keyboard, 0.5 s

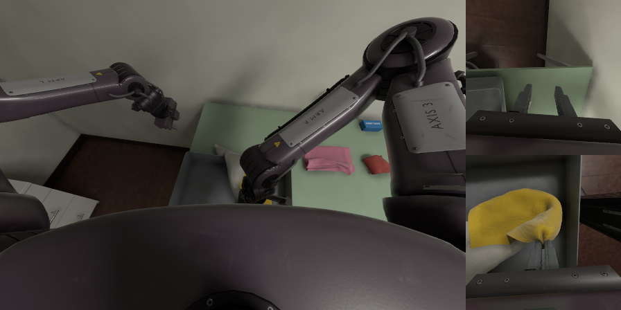R 61 584 94, -1 100 -9, -16 -9 -98, 5. L -247 538 447, 6 94 34, 17 -34 92, 40. Base. Head 0 62. Camera 740, 0 88 47, 100 0 0

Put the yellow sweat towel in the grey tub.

R> f10 w5 i1 x1 L> d13 f7 k2 e2
